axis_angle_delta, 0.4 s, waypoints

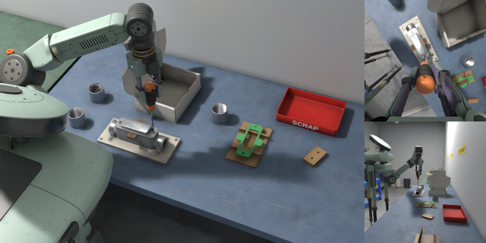R 577 -60 243, 0 0 -100, 88 -48 0, 31. Base. Camera -346 -634 1249, 61 31 -72, 41 -91 -5

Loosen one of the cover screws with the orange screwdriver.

position: -0.2 0.1 0.0; rotation: 0.00 0.00 -1.00 52.7; gripper: 0.0
base: 0.0 0.0 0.0
